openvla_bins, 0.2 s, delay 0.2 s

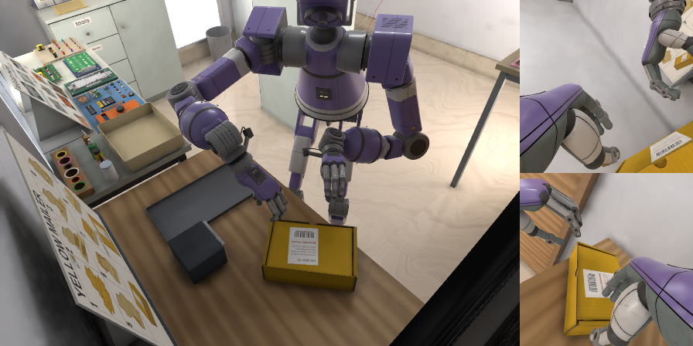R 24 89 943, 10 71 70, 78 38 -50, 50, tips 15 14 124, 21 79 126, 4 79 125, -13 80 122. L 186 60 966, -5 96 -28, 11 28 95, 27, tips 15 -26 124, 21 -68 125, 4 -68 125, -13 -68 121. Base. Camera 883, -8 -70 -71

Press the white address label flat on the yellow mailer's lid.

110 121 130 128 128 128 135 128 128 128 128 128 128 128 128 128 128 128 128 128 128 128 128 128 128 73 128 128 128 128 128 128 128 128 128 128 128 128 128 128 128
